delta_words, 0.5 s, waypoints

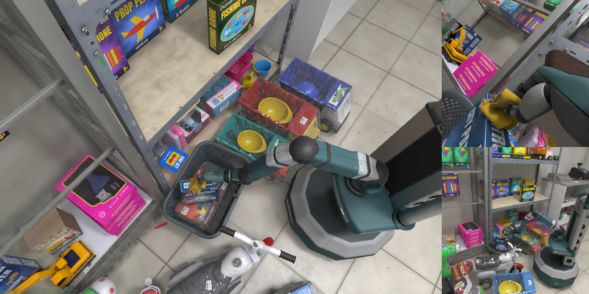R -95 1332 460, -61 79 6, -78 -61 8, 1, tips 16 30 124, 21 45 124, 5 46 125. Camera 1713, 0 90 44, 100 0 0

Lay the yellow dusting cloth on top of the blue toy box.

R right 11 down 18 away 4 tipleft 1 close 1t503533487i497480489m500489494
